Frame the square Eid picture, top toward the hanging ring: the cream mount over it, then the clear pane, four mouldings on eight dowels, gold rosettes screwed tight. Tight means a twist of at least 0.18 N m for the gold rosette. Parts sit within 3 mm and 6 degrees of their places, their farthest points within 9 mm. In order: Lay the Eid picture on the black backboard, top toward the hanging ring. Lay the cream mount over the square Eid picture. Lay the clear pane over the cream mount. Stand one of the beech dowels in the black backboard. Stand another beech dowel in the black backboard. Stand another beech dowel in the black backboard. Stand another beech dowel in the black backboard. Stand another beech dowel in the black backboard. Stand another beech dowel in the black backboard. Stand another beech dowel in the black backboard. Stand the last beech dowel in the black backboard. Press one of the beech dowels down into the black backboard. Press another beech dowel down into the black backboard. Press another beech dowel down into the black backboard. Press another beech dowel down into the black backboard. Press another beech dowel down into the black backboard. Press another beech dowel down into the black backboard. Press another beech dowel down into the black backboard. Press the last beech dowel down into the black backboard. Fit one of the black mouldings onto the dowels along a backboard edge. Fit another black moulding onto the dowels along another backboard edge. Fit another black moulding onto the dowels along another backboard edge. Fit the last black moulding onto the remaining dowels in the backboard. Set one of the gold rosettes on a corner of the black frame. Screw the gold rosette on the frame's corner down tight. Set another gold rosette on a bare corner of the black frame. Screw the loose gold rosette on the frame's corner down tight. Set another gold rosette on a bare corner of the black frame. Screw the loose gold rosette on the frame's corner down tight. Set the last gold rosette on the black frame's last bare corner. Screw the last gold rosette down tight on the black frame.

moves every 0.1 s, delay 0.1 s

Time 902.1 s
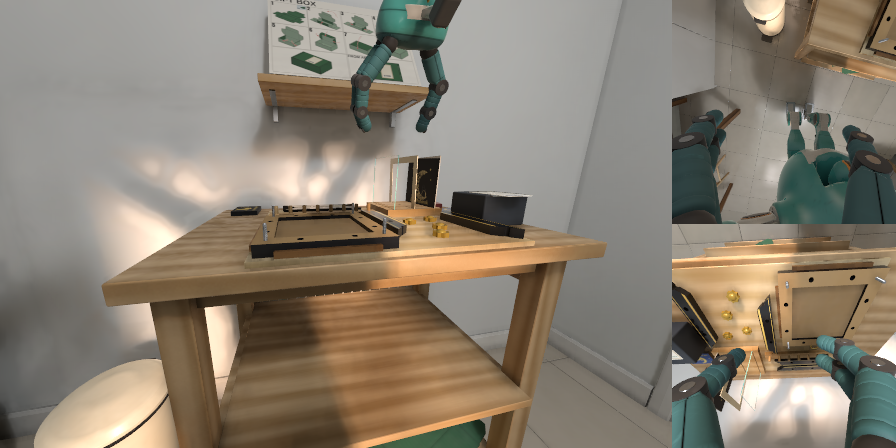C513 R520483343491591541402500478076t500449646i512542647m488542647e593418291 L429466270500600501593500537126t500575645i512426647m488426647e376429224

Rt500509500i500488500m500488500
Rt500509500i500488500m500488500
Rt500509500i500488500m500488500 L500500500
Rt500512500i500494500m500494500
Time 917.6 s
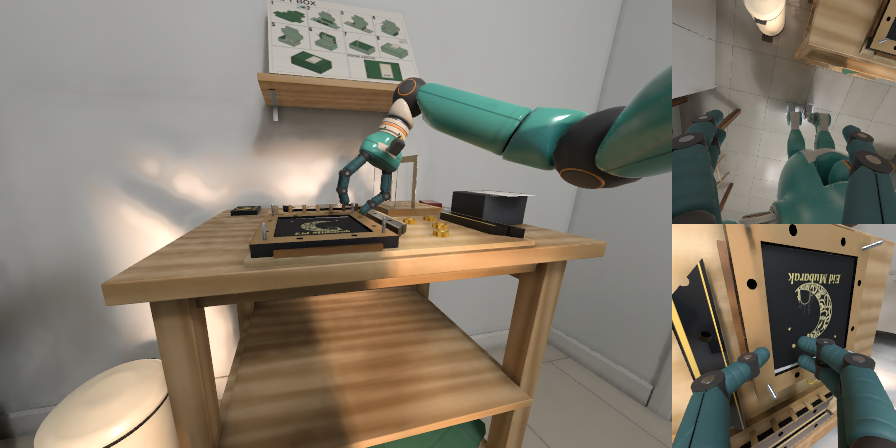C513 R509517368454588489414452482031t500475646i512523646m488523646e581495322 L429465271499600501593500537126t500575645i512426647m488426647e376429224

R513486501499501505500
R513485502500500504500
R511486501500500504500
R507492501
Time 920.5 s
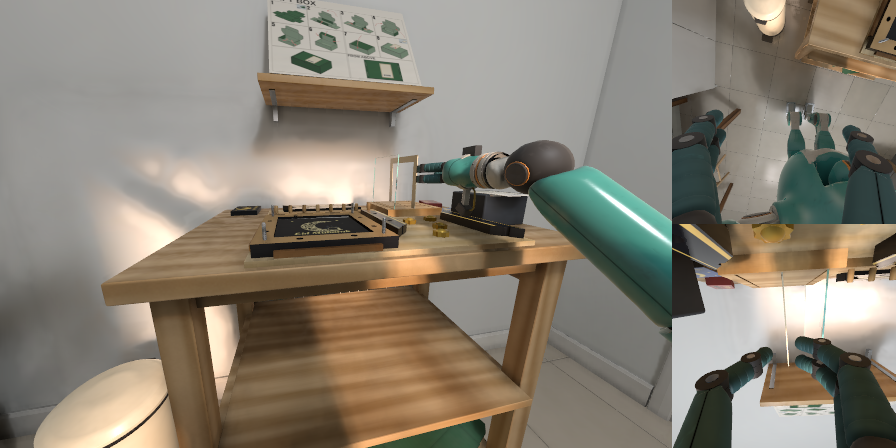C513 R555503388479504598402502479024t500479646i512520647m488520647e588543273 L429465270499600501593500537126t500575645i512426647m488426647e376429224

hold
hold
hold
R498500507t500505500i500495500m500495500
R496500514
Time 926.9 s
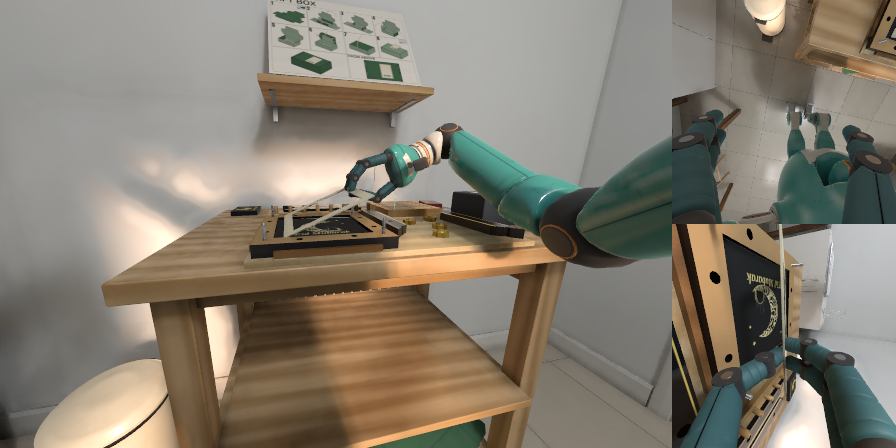C513 R508511367412543480459410484000t500494644i512506646m488506646e574517313 L429466270499600501593500537126t500575645i512426647m488426647e376429224

R502501491e511502495
R502502493
R502502494500500499500
R500503496498501498500t500532477i500473484m500474484
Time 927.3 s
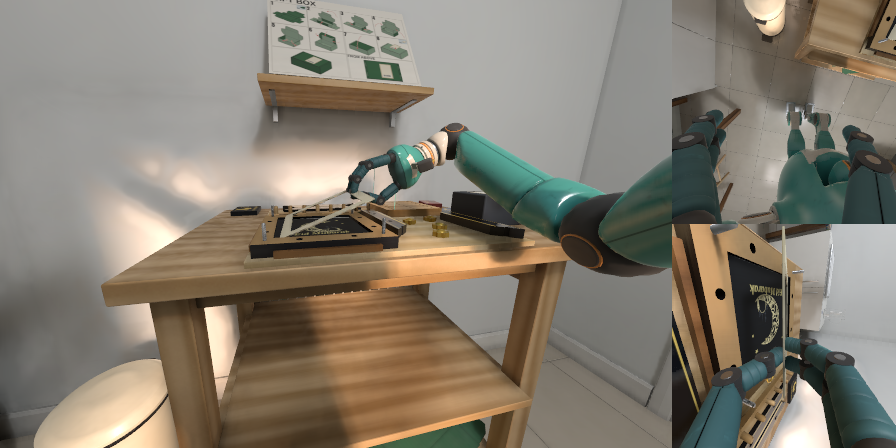C513 R509512364412543480459410484000t500494644i512507646m488505645e578519311 L429465270499600501593500537126t500575645i512426647m488426647e376429224

R499504499496502497500
R498505501496502496500
R497505503497502494500
R495503505499500493500
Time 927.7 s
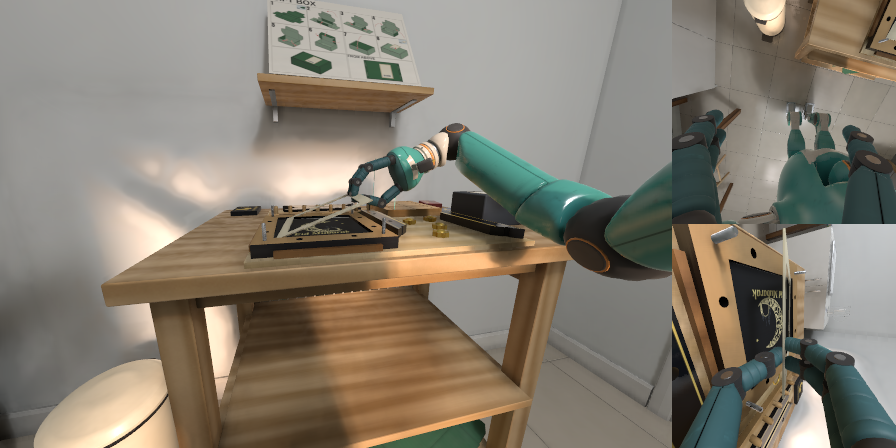C513 R509514363413546481455411490000t500494644i512507646m488506645e579519311 L429465270499600501593500537126t500575645i512426647m488426647e376429224

R493502506501499491500
R492504504503499489500
R494507502503500489500
R496508500502500490500
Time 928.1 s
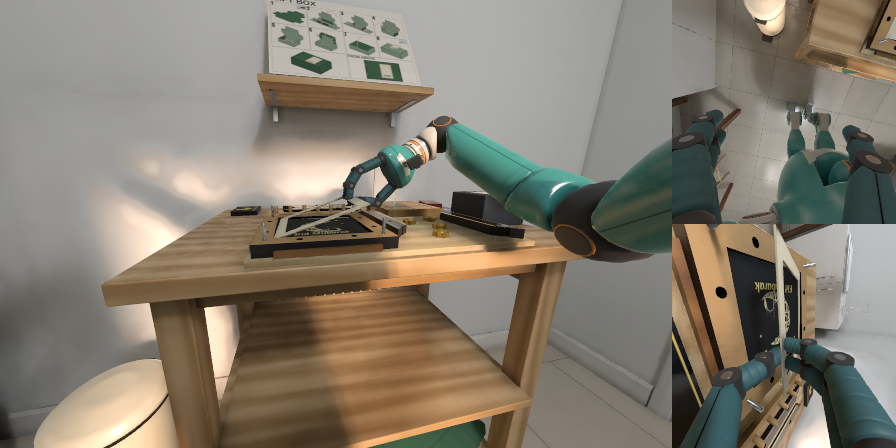C513 R506515365420557481445418489000t500493645i512506645m488506645e577515314 L429465270499600501593500537126t500575645i512426647m488426647e376429224

R498509499502500490500i500475486m500474485
R499509499502500491500
R499508499502500493500
R499506499501500495500t500535475i500477487m500475486
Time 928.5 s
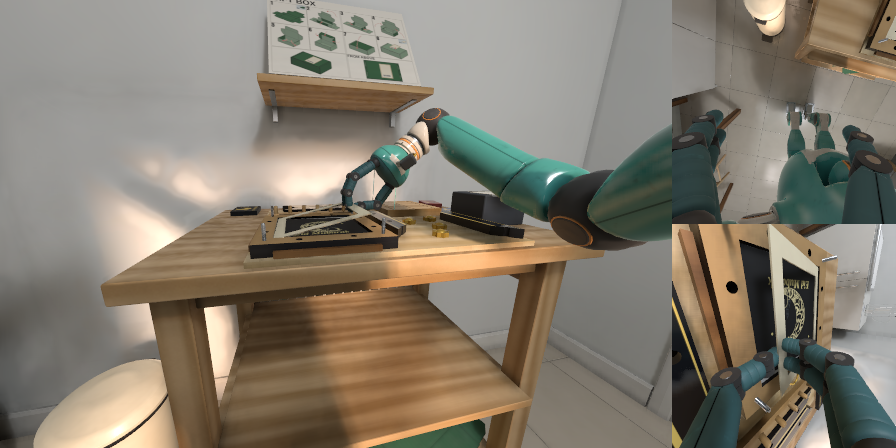C513 R506519366428567483434426486000t500492645i512505644m488505645e577512316 L429465270499600501593500537126t500575645i512426647m488426647e376429224

hold
hold
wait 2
R498503500
R497503502t500536474i500478489m500476487
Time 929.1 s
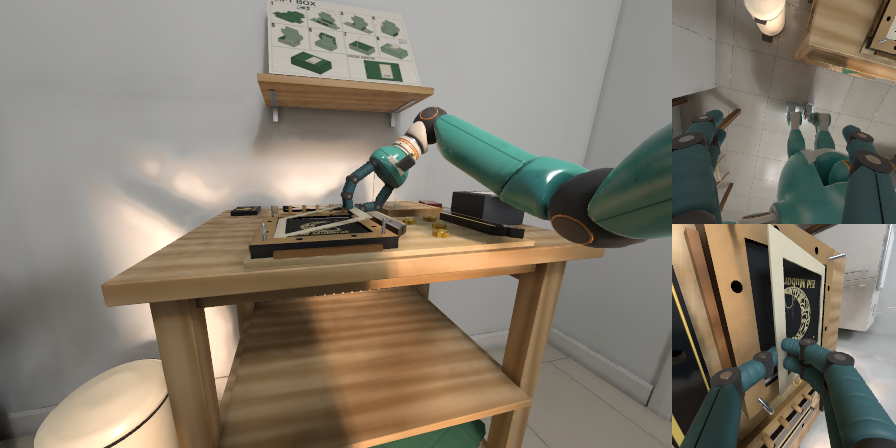C513 R506520366430570484432428486000t500491646i512505644m488505645e577512316 L429465270499600501593500537126t500575645i512426647m488426647e376429224

hold
hold
hold
R496501500502500488500t500520489i500488495m500487494
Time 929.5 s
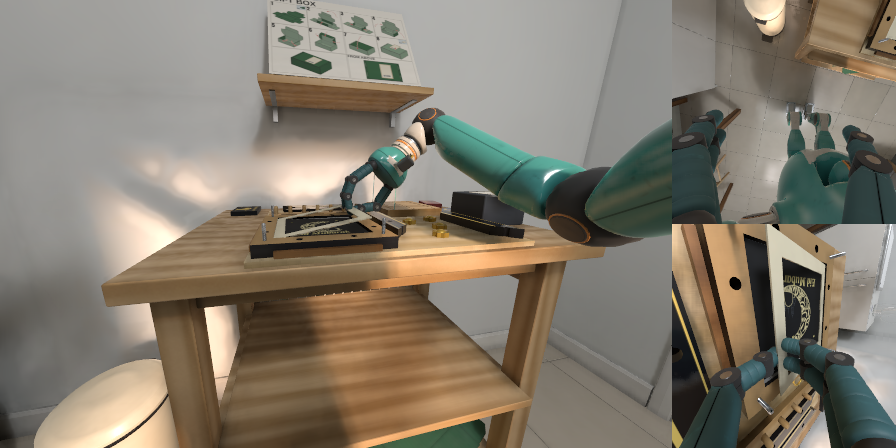C513 R506520367430570484432428486000t500491646i512505644m488505645e576512316 L429465270499600501593500537126t500575645i512426647m488426647e376429224

R494499499504500478500t500499500i500499500m500499500e499472515
R494499499504500479500i500501500m500501500e502469514
R495501499503500485500t500501499i500504501m500503501e501476510
R496500499502500491500t500502498i500505501m500505501e498485506
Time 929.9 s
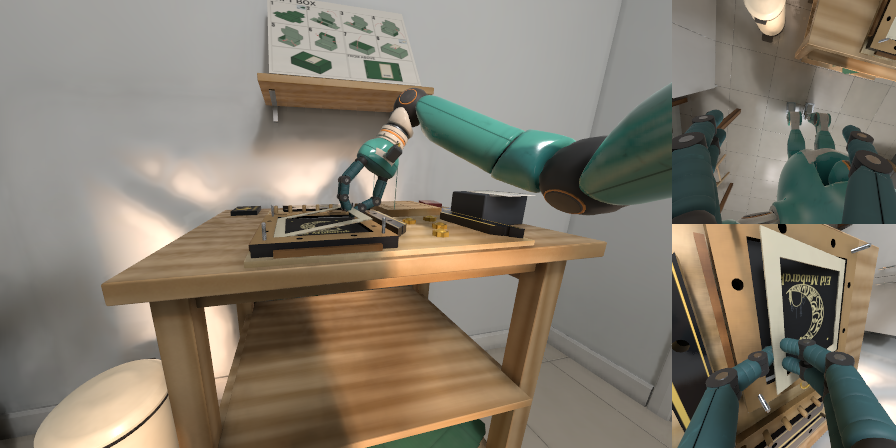C513 R505520367449585487417447483003t500484648i512504643m488505644e577503321 L429465270499600501593500537126t500575645i512426647m488426647e376429224

R497500500501500494500t500497498i500511502m500511502
R499500500t500492497i500520502m500520502
R501499500t500490498i500520502m500520502
R504499500t500494499i500510501m500510501
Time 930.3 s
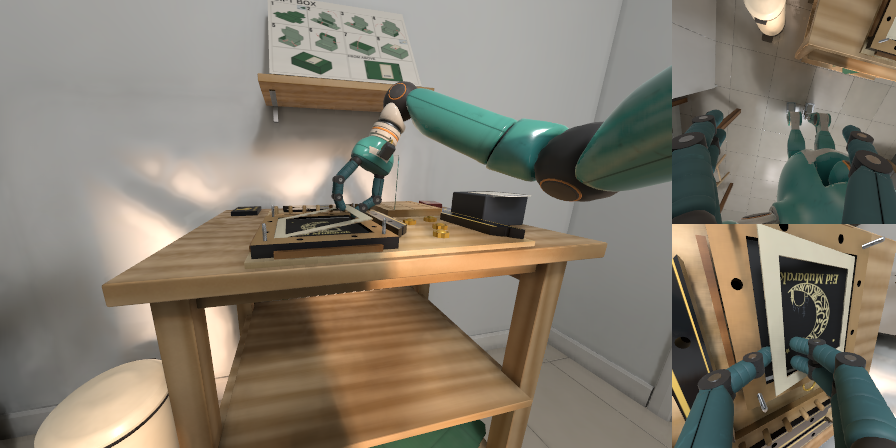C513 R505520366455589488413454482022t500479645i512518646m488518646e576499322 L429466270499600501593500537126t500575645i512426647m488426647e376429224

R505499501t500499500i500501500m500502500
R505499501i500498500m500498500
R506498501m500498500
R508493502500500502500e509493500
